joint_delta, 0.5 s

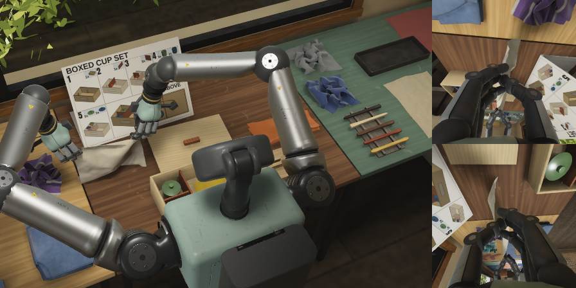R joints 123 8 -116 86 -50 38 -3, 553 72 203, -3 31 -95, -100 -3 2, 0, tips 0 -7 146, 23 -3 145, 0 8 149, -23 -4 145. L joints 128 49 -124 93 -72 38 -46, 555 289 207, -1 -31 -95, 100 1 -1, 0, tips 0 2 144, 23 -1 145, 0 -12 149, -23 -1 145. Torso joints 613. Base. Camera -525 382 1554, 55 -30 -78, -42 -91 5

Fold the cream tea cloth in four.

R514475482396494579450500t500509496i500500500m500489496r500500500 L511430475376484579438500t500495497i500499500m500510497r500500500 B500500500
